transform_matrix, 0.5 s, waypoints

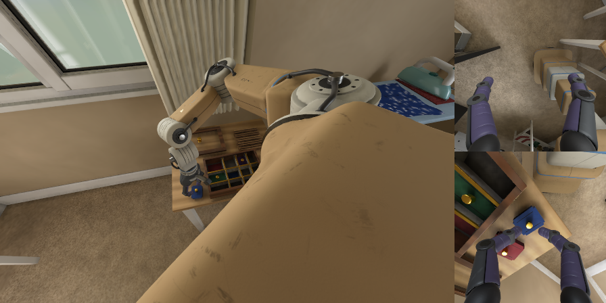R 305 -206 52, 0 5 -100, -2 100 5, 28, tips 0 -23 146, 0 22 146. L 330 291 320, 0 0 -100, 0 -100 0, 126, tips 0 75 146, 0 -74 147. Base. Head -58 54. Camera 57 -61 654, 31 -50 -81, -85 -53 0
right matrix: -1.000 -0.018 0.000 0.305 -0.018 0.999 0.051 -0.206 -0.001 0.051 -0.999 0.052; gripper: 0.028; thumb: 0.000 -0.023 0.146; index: 0.000 0.022 0.146
left matrix: 1.000 0.001 -0.001 0.330 0.001 -1.000 -0.001 0.291 -0.001 0.001 -1.000 0.320; gripper: 0.126; thumb: 0.000 0.075 0.146; index: 0.000 -0.074 0.147
base: 0.000 0.000 0.000
head: -1.012 0.937

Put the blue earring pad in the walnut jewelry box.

right matrix: -1.000 -0.016 0.003 0.303 -0.016 0.998 0.053 -0.207 -0.004 0.053 -0.999 0.048; gripper: 0.027; thumb: 0.000 -0.023 0.145; index: 0.000 0.023 0.146
left matrix: 1.000 0.001 -0.001 0.330 0.001 -1.000 -0.001 0.290 -0.001 0.001 -1.000 0.320
base: 0.000 0.000 0.001
head: -0.996 0.936
